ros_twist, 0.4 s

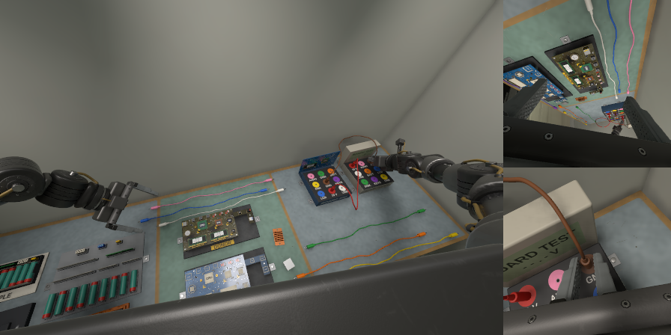R 609 -690 66, 69 -10 -72, -15 -99 0, 19. L 421 289 205, 0 -57 -82, 90 -35 24, 110. Base. Head -9 53. Camera 125 -12 765, 60 -9 -80, -15 -99 0

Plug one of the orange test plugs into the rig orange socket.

right_twist: {linear: {x: -0.010, y: 0.002, z: 0.011}, angular: {x: 0.00, y: 0.00, z: 0.00}}
right_gripper: {position: 0.026}
left_twist: {linear: {x: 0.000, y: 0.000, z: 0.000}, angular: {x: 0.00, y: 0.00, z: 0.00}}
left_gripper: {position: 0.110}
cmd_vel: {linear: {x: 0.000, y: 0.000}, angular: {z: 0.000}}
head: {pan: 0.00, tilt: 0.00}
